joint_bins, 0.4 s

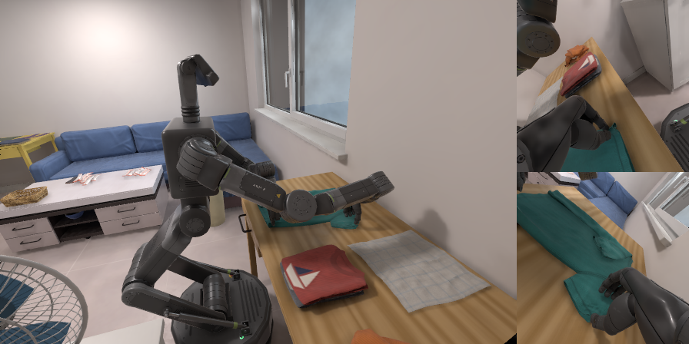R joints 61 19 -32 46 73 -90 -82, 589 -186 795, 0 0 -100, -2 100 0, 40, tips 15 19 125, 21 74 126, 4 74 125, -12 75 122, -28 76 109. L joints 43 14 -71 116 44 -74 0, 278 -107 789, 0 0 -100, -11 99 0, 0, tips 15 -39 125, 17 -53 126, 6 -45 63, -10 -43 56, -22 -42 51. Torso joints 258. Base. Camera 89 -903 1362, 16 91 -39, 98 -21 -7

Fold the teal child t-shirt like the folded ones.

127 127 128 124 127 130 124 105 128 128 128 128 128 128 128 128 128 128 128 128 128 128 128 128 128 128 128 128 128 128 1 128 128 128 128 128 128 128 128 128 128 128 128 128 128 128 128 128 128 128
